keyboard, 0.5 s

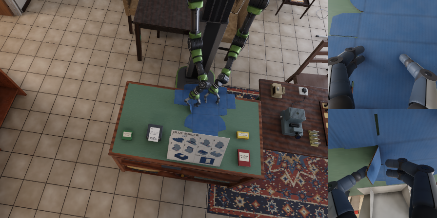R 338 1748 858, 3 92 -39, 100 -5 -6, 29, tips 0 -32 129, 12 14 131, -12 14 131. L 512 1774 914, 1 81 -58, -100 7 7, 76, tips 0 47 146, 12 -46 147, -12 -46 146. Base. Camera 1797, 5 90 43, 100 -5 0

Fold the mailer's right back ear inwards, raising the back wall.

R> a6 f1 e1 x9 index 0 -7 0 middle 0 -8 0 L> x15 thumb 0 -1 -1
